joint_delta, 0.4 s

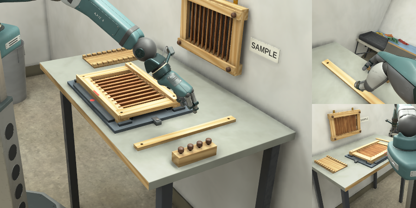R joints 102 69 55 14 35, -74 -778 92, 30 -24 -92, -64 -77 -1, 26, tips 15 18 125, 15 76 125, 6 44 74. Torso joints 748. Base. Camera -1357 -916 763, 87 17 -46, 20 -98 1

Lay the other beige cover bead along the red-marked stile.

R501520490490500500t500500500m500500500 B500500499
